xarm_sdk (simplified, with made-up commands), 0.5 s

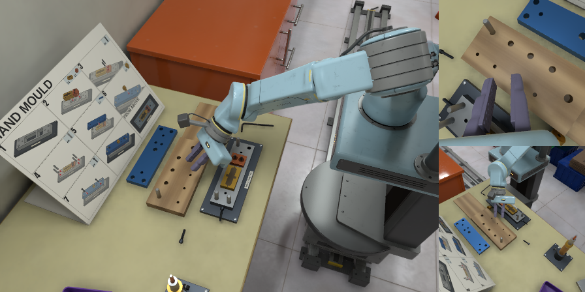R 524 391 819, 50 50 -70, 70 -71 -1, 20. Camera 289 852 1520, 21 -58 -79, -95 -33 -1
arm.set_servo_cartesian([523.6, 390.7, 818.6, -179.4, -45.3, 44.4])
arm.set_gripper_position(239)

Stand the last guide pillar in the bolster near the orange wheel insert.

arm.set_servo_cartesian([576.0, 470.6, 819.5, -179.9, -45.9, 44.8])
